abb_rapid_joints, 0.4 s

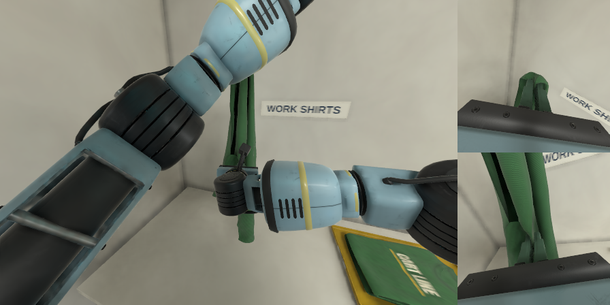R joints 116 -4 -104 87 -153 77 -79, 568 128 456, 98 13 -17, 13 -99 1, 4. L joints 130 -8 -55 34 2 -90 48, 608 139 834, 82 57 -8, 57 -82 0, 6. Torso joints 516. Base. Head 17 20. Camera 102 28 682, 90 28 -34, 30 -96 0
T_ROB_R: MoveAbsJ [116.3,-4.4,-104.2,87.2,-152.9,77.3,-78.6], vmax, fine, tool0;
T_ROB_R: g_MoveTo 4.3;
T_ROB_L: MoveAbsJ [130.0,-8.2,-55.2,34.4,2.2,-90.4,47.6], vmax, fine, tool0;
T_ROB_L: g_MoveTo 6.2;
Set_torso [516.1];
Set_base [0.0,0.0,0.0];
Set_head [17.2,20.1];

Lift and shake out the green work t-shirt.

T_ROB_R: MoveAbsJ [116.2,-4.5,-104.3,86.8,-152.9,77.0,-78.6], vmax, fine, tool0;
T_ROB_R: g_MoveTo 0.0;
T_ROB_L: MoveAbsJ [129.9,-8.2,-55.2,34.5,2.2,-90.4,47.7], vmax, fine, tool0;
T_ROB_L: g_MoveTo 7.3;
